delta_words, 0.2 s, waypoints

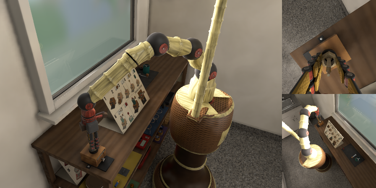R -221 881 775, 1 100 -1, -58 1 82, 35. Base. Camera 1823, 2 58 81, 100 -4 0

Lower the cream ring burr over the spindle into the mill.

R right 1 down 4 close 10 B500500500
